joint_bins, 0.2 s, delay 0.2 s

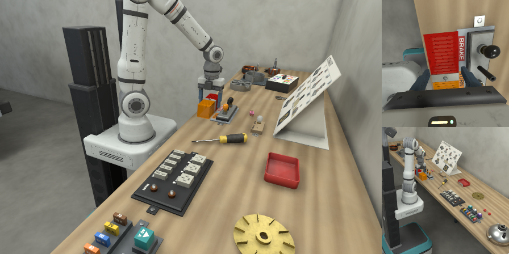R joints -44 1 132 -1 47 -46, 307 237 41, 1 0 -100, 100 1 1, 78. Torso joints 368. Base. Camera 609 -700 423, -34 82 -46, 91 40 3

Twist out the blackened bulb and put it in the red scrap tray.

128 122 123 128 139 128 180 128 128 128 128
